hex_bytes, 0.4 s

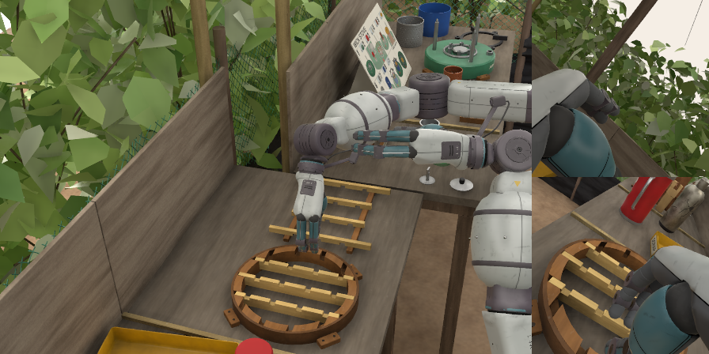R 62 1034 1260, -1 100 -7, -32 -7 -95, 24, tips 21 35 153, 34 80 154, 9 79 154. L 198 669 1137, -75 19 64, 66 29 69, 119, tips 21 13 152, 30 -130 154, 6 -130 154. Camera 1123, -3 55 83, 100 5 0

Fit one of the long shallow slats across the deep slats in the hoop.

8EC41E85D8157CD847C4C8008008008008008008008008008007FF800800800800000800800800800800800800800800
